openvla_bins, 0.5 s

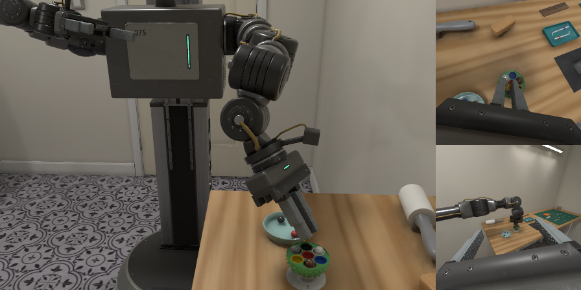R -235 -247 875, 82 28 -50, -54 9 -84, 110. L 146 138 656, 48 88 -3, -62 32 -72, 13. Camera 474, -2 -92 -39

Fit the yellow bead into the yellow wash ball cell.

128 128 128 128 128 128 255 116 140 115 128 174 145 1
